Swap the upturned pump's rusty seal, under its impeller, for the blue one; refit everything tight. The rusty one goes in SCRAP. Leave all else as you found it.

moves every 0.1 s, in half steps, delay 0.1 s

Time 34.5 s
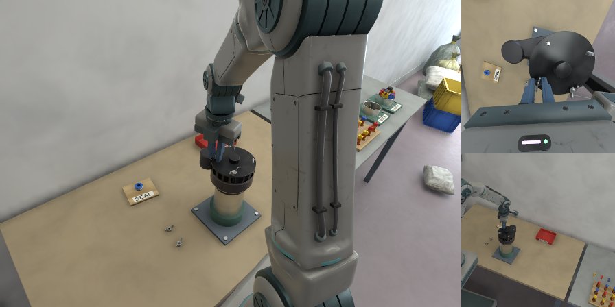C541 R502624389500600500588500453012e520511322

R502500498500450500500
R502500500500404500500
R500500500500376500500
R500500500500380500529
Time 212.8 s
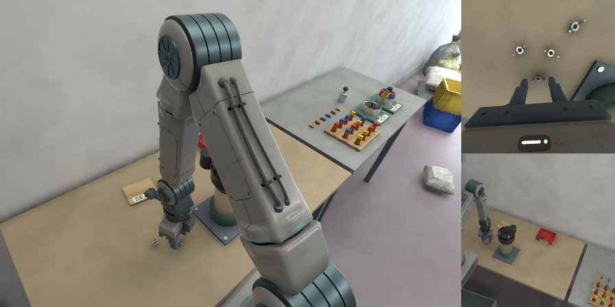C541 R479684359500600500536500593041e490537346

R502522500
R500512500
R500506500
hold
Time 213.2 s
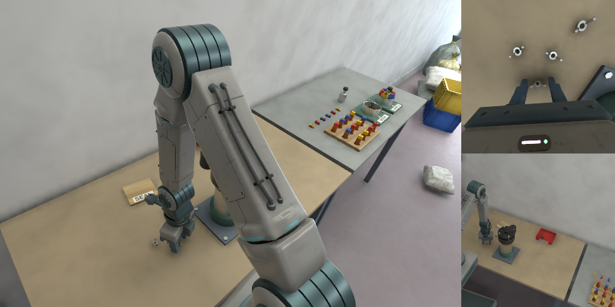C541 R479686359500600500536500593041e488540348

hold
R500500500500500500460
hold
hold
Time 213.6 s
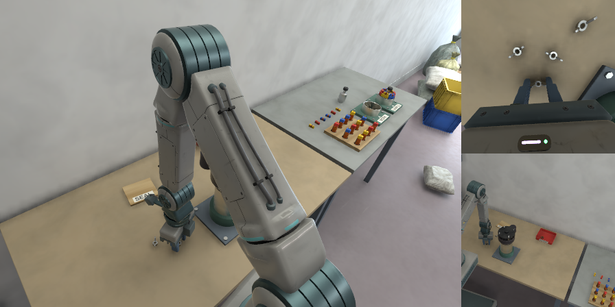C541 R479686359500600500536500593031e488540348

hold
R500494500
R500482500
R500460500
R502432500500502500500
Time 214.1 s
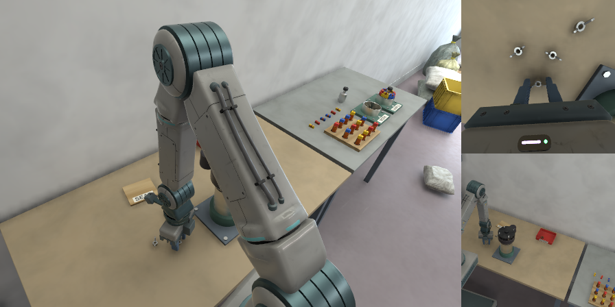C541 R479682359500600500536500593031e490537346

R504406501
R504392501498504500500
R505388503
R507386504e584432437
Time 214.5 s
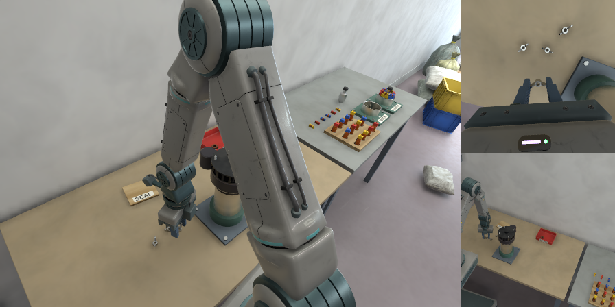C541 R480659360500600500538500592031e504522335

R511386506500502500500
R514388509
R518390512500504500500
R524390515
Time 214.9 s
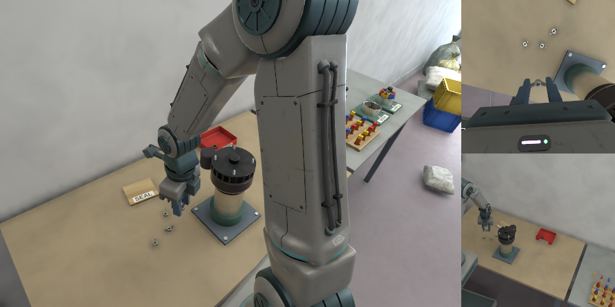C541 R483639361500600501540499592031e518511320

R533394521
R543402527498502500500
R558420538
R576442548500504500500
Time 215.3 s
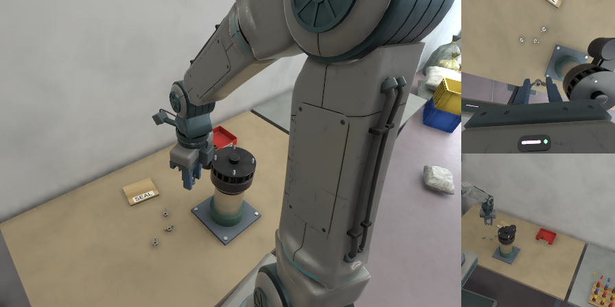C541 R491619366500600500541500591031e527506307

R589468557
R594488560500502500500
R596500560500502500500
R598502563500504500500
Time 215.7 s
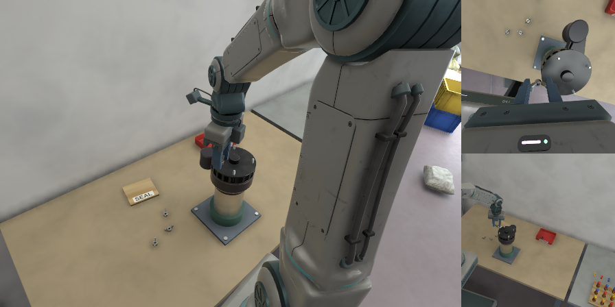C541 R510615378500600500543500590031e530506308

R594500558
R587500554
R563500539500502498500
R531500518
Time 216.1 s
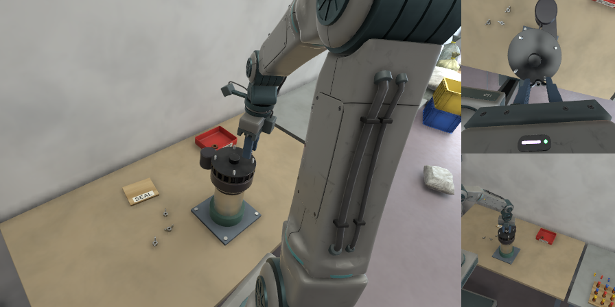C541 R528615388500600499545501589031e533508315

hold
R498500500
hold
R500504502
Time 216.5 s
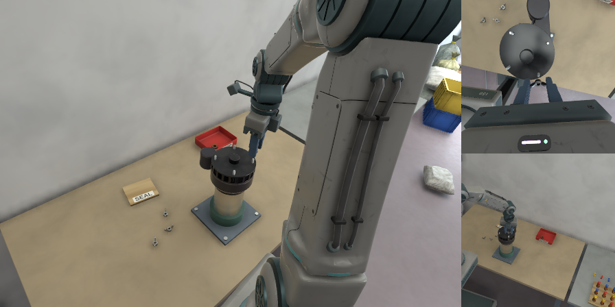C541 R528615389500600500545500589031e533508315

R500522500
R500540500
R500542500
R500530500502500500500
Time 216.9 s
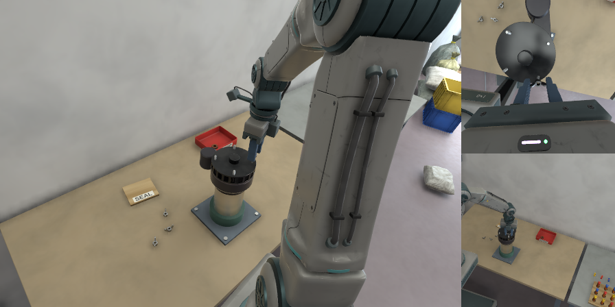C541 R528621389500600499545500589031e533509319

R498520500
R500520500500506500500
R500512500498540500500
R500504500500576500500
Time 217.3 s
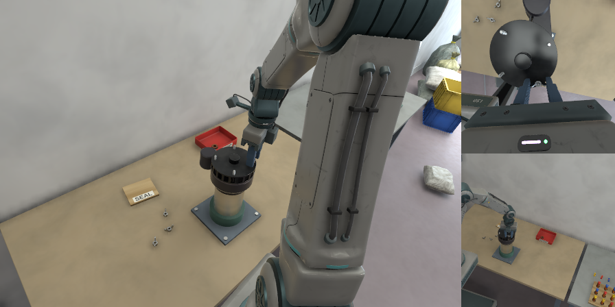C541 R528624389500600500553500585031e533509321

R500504500500596500500
R500504500500602500500
R500504500500604500500
R500504500500604502500
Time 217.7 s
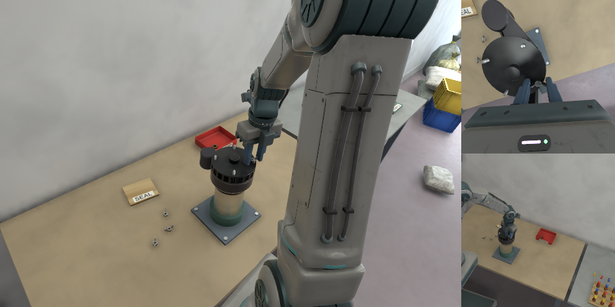C541 R528624389500600500597500523031e530510321

R500504500500602502500
R500504500498596500500
R500504500498564500500
hold
